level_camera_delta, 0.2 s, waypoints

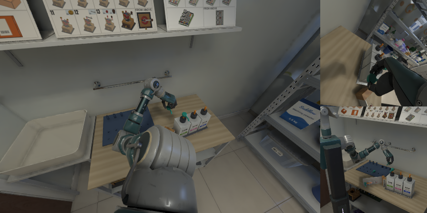R 59 522 516, 0 100 -1, 99 0 12, 24, tips 15 27 124, 24 66 125, 6 66 126, -10 43 56, -22 42 50. Base. Head -84 45. Camera 776, 0 71 70, 100 0 0

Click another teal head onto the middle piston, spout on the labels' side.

R623469495500503499486t502521493i498490497m500488495r500500500l501500500 B500500500
